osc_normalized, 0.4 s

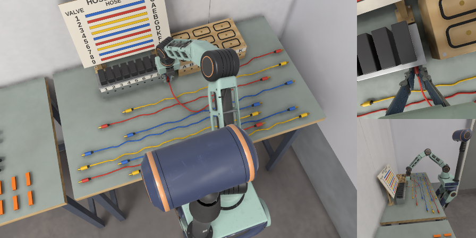R 631 31 54, 19 0 -98, -1 -100 0, 14. Base. Camera -208 216 1295, 44 -12 -89, -32 -95 -3

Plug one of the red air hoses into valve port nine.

[0.020, 0.006, 0.011, 0.001, -0.007, -0.001, 0.63, -0.003, 0.000, 0.000]
